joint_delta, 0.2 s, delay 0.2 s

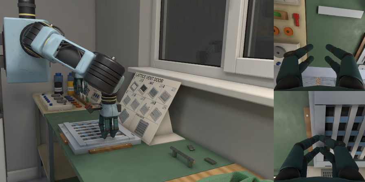R joints 55 61 -86 130 60 -81 -19, 324 -187 53, 0 0 -100, 0 100 0, 0, tips 19 -5 131, 19 5 131, -19 6 130, -19 -5 130. L joints 86 91 -100 124 -98 79 -52, 359 370 133, 0 0 -100, 7 -100 0, 31, tips 19 24 131, 19 -23 131, -19 -23 131, -19 23 131. Torso joints 687. Base. Camera -47 -1134 421, 46 87 -18, 89 -46 3

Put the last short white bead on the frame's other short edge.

R521636538522574525384500t500513494i500480488m500482490r500519490 L464372501409487465850501t500500500i500499500m500499500r500501500 B500500500
